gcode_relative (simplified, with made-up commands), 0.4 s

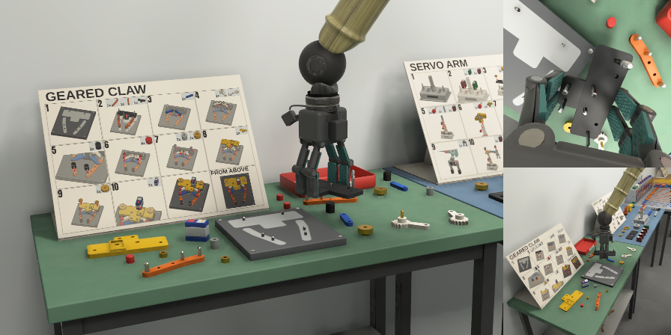R 771 -199 833, 1 0 -100, -17 -99 0, 76. Base. Camera 55 869 1188, 62 -74 -24, -77 -63 -4

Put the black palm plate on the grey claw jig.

G91 G1 X32.6 Y55.0 Z-6.2 A-0.4 B0.2 C36.7 S65.7
